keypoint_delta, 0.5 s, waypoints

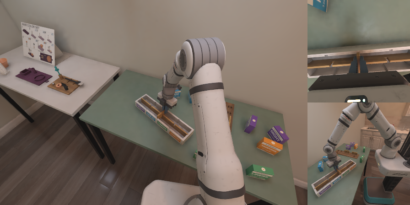R 69 705 574, -7 100 -7, 70 0 -72, 7. Base. Camera 1588, 0 74 67, 100 0 0

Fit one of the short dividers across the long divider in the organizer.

R500514500505500495495500505 B500500500
